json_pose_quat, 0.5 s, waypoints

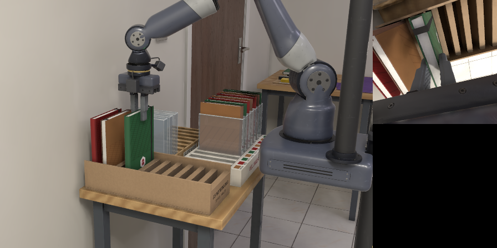R 504 224 218, 0 -1 -100, -100 0 0, 17. Base. Camera -142 1338 564, 39 -88 -28, -91 -41 2
{"arm": {"position": [0.504, 0.224, 0.218], "rotation": [0.001, 0.708, -0.706, 0.003], "gripper": 0.017}, "base": [0.000, 0.000, 0.000]}

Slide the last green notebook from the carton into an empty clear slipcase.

{"arm": {"position": [0.504, 0.202, 0.413], "rotation": [-0.004, 0.715, -0.700, 0.002], "gripper": 0.012}}
